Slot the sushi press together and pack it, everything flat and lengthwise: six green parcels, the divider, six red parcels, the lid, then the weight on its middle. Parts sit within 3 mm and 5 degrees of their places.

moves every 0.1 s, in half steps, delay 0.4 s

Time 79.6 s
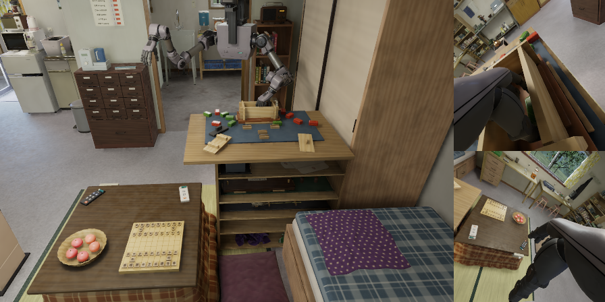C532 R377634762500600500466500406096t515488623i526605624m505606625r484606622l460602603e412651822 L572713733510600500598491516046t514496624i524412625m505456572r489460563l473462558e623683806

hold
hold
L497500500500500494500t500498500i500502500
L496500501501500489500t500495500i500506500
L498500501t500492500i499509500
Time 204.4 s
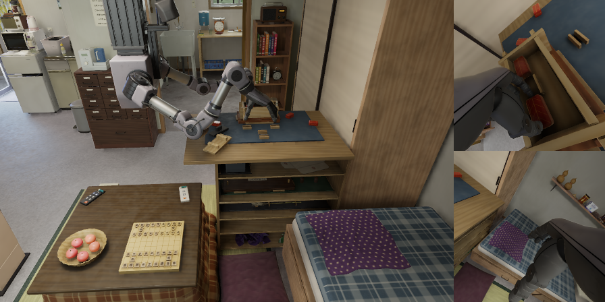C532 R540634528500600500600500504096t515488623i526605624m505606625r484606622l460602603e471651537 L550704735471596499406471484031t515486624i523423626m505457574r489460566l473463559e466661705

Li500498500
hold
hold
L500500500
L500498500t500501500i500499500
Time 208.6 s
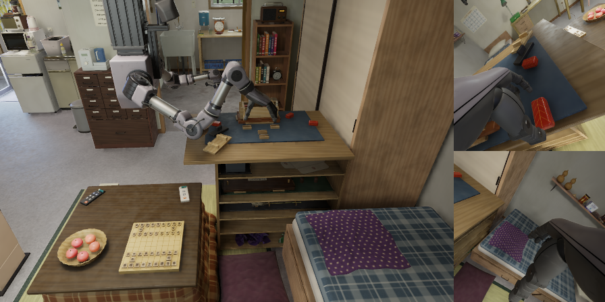C532 R540634528500600500600500504096t515488623i526605624m505606625r484606622l460602603e471651537 L489715749500600500483500598051t515499624i525409626m505456574r489460566l473462560e411667752

L500502500t500495500i500504500
Lt500496500i500504500
Lt500501500i500499500
Lt501498500i500504500m500500499r500500499l500500499
Lt501495500i500505500m500500497r500500497l500500497
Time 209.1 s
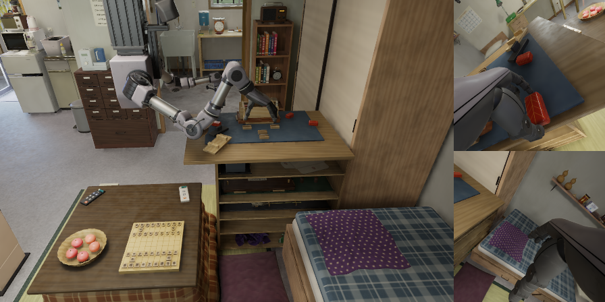C532 R540634528500600500600500504096t515488623i526605624m505606625r484606622l460602603e471651537 L489722749500600500486500599041t515492624i524414626m505456574r489460566l473462560e413671748

hold
Lt500494500i500505499m500500497r500500497
Lm500500497r500500497l500500498
Li500506500m500500497r500500497l500500498
Lt501494500m500500497
Lm500500497r500499498l500499498
L500498500
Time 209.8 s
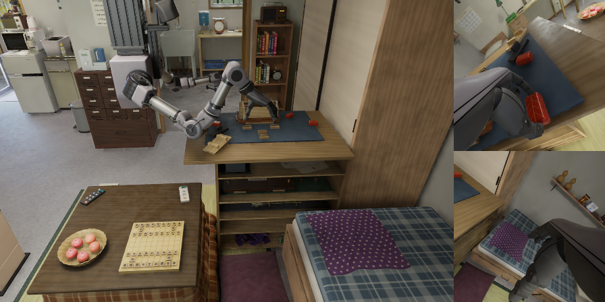C532 R540634528500600500600500504096t515488623i526605624m505606625r484606622l460602603e471651537 L489722749500600501486499599037t515489624i524417626m505456571r489460563l473462557e413671748

L501484502
L504466499500498500500
L513438497500492500500
L522420495500486500500
L537412495500476500500t500494499i500506499
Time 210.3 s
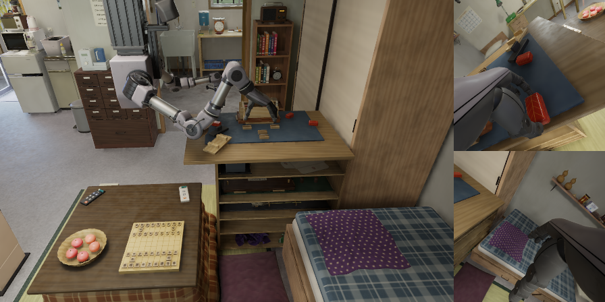C532 R540634528500600500600500504096t515488623i526605624m505606625r484606622l460602603e471651537 L489722749500600501486499599036t515488624i524418626m505456567r489459560l473462554e413671748

L550424491499468498500
L558440488499464498500
L558458488500464500500
L558468488500464500500
L556474489500466500500
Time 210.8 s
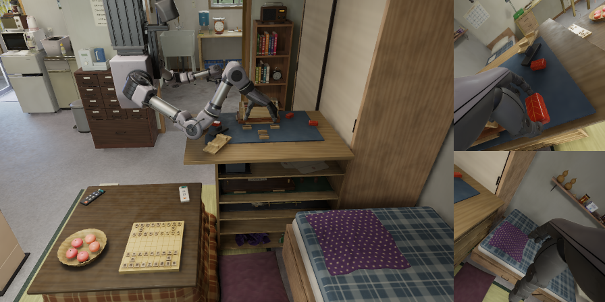C532 R540634528500600500600500504096t515488623i526605624m505606625r484606622l460602603e471651537 L494705748500600501476499597034t515487624i524419626m505456566r488459559l473461554e413664753

L556482489500466500500
L556486489500464500500
L556488489502464499500
L556490489502464499500
L558494488502464499500
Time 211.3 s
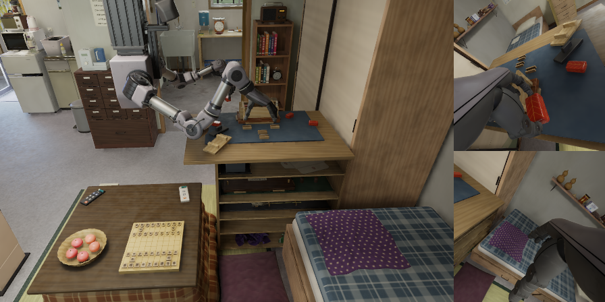C532 R540634528500600500600500504096t515488623i526605624m505606625r484606622l460602603e471651537 L509693745500600501445499583033t515487624i523420625m505456566r488459559l473461554e423666748

L556496489502464499500t501494500i500506500
L555498488500464500500
L556498489500464500500
L558500488502464499500
L556502489502464499500
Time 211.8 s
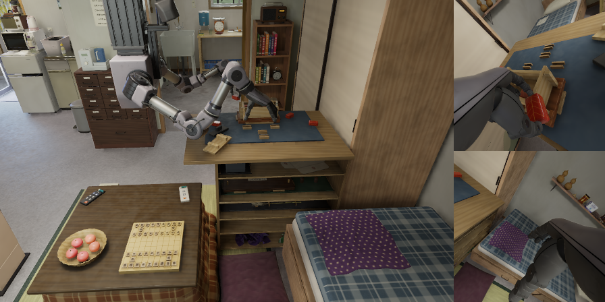C532 R540634528500600500600500504096t515488623i526605624m505606625r484606622l460602603e471651537 L525690742499600500420499560033t515486624i523420625m505456566r488459559l473461554e435670738

L558504488502464499500
L558504488502464499500
L556506489502464499500
L556506489503464500500
L555506490503466500500
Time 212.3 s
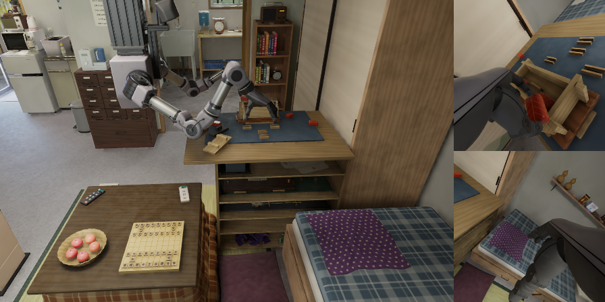C532 R540634528500600500600500504096t515488623i526605624m505606625r484606622l460602603e471651537 L540690739499600500405500530032t515486624i523421626m505456566r488459559l473461554e447672724

L552506490502468499500
L539504493502474499500
L525504495502484499500
L513502497502492499500
hold
